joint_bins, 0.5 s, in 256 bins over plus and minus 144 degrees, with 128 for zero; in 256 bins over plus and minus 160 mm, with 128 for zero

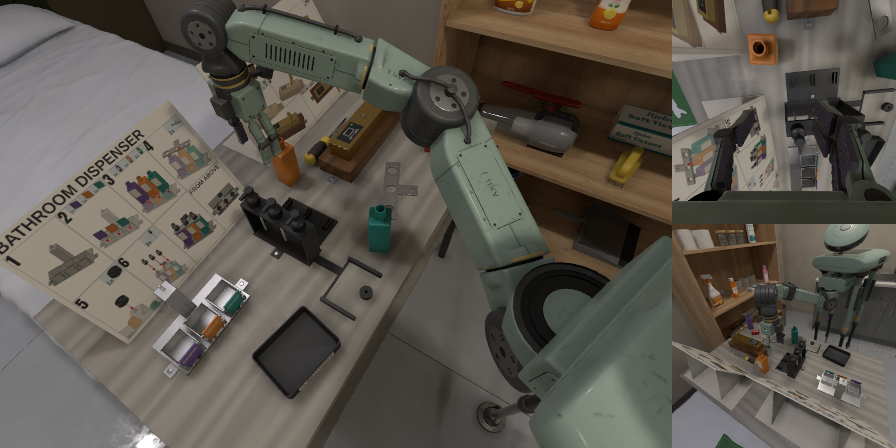R joints 24 113 -84 62 109 -106 -62, 817 104 992, -1 0 -100, -97 -24 1, 74. Torso joints 566. Base. Camera 258 271 1509, 48 -28 -83, -61 -79 -9

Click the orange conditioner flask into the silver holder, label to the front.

127 125 125 117 124 129 118 157 128 128 128 128
